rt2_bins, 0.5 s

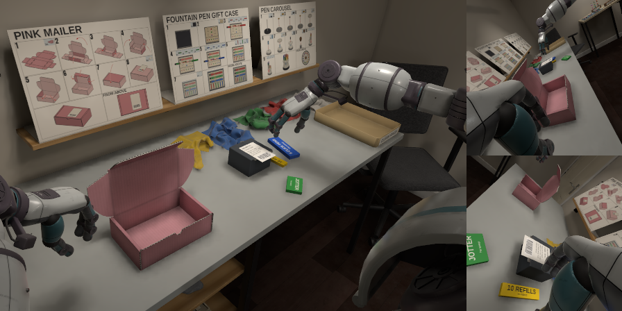R 771 -539 135, 23 -8 -97, 37 93 1, 75, tips 21 10 153, 30 106 154, 6 107 155. L 690 307 181, 6 -16 -98, -29 94 -17, 24, tips 21 -36 153, 30 -80 154, 6 -81 154. Base. Camera 109 525 763, 55 -65 -52, -72 -69 10

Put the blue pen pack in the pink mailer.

0 146 79 97 125 126 149 93 128 128 128 128 128 128 128 128 128 128 128 128 128 128 128 203 128 128 128 128 128 128 128 128 128 128 128 128
